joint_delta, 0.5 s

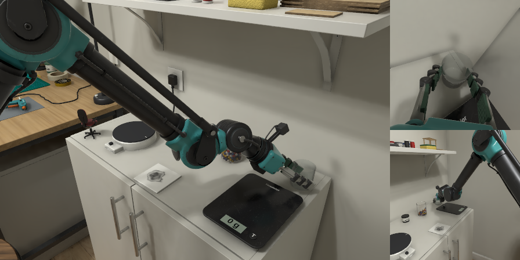R joints 69 42 137 -18 38 -158, 477 -870 32, 11 -80 -59, -99 -13 -1, 58. Camera -173 -559 540, 88 -2 -48, -3 -100 -1

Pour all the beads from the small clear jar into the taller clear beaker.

R500502502500502499522
